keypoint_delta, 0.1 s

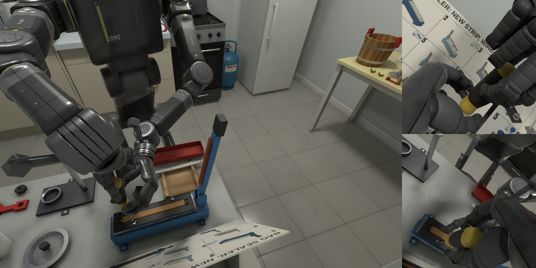R -198 402 256, 5 98 -17, -32 18 93, 24, tips 14 26 124, 23 65 125, 6 64 125, -10 42 56, -22 42 51. L -201 459 250, -56 19 -81, -82 0 57, 29, tips 15 -25 125, 24 -69 125, 7 -69 125, -10 -40 66, -22 -39 60. Base. Camera 659, -1 68 74, 100 1 0

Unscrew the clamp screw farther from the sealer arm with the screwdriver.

R499500498495503516505497488t501514496i499492498m501494498r500500500l501500500 L503495505504502497497503502t500500500i500500500m500500500r500500500l500500500
